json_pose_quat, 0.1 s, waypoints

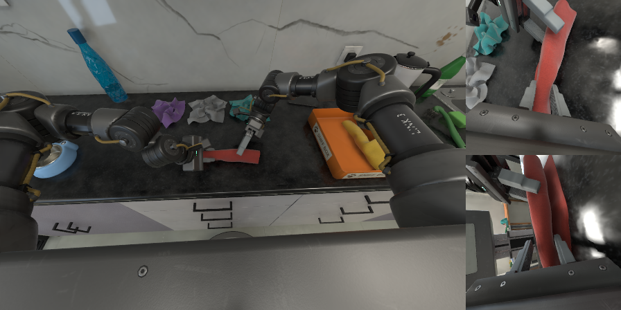R 456 -47 41, -71 50 -50, 58 0 -82, 43. L 452 62 36, 43 -50 -75, -87 1 -50, 27. Base. Head -3 56. Camera 121 -3 521, 56 -3 -83, -5 -100 0
{"right": {"position": [0.456, -0.047, 0.041], "rotation": [0.479, -0.689, -0.523, 0.151], "gripper": 0.043}, "left": {"position": [0.452, 0.062, 0.036], "rotation": [0.000, -0.609, 0.711, -0.352], "gripper": 0.027}, "base": [0.000, 0.000, 0.000], "head": [-0.054, 0.979]}

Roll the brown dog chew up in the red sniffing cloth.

{"right": {"position": [0.456, -0.049, 0.042], "rotation": [0.432, -0.699, -0.562, 0.089]}, "left": {"position": [0.452, 0.061, 0.036], "rotation": [-0.003, -0.611, 0.709, -0.353], "gripper": 0.023}, "base": [0.000, 0.000, -0.001], "head": [-0.058, 0.978]}
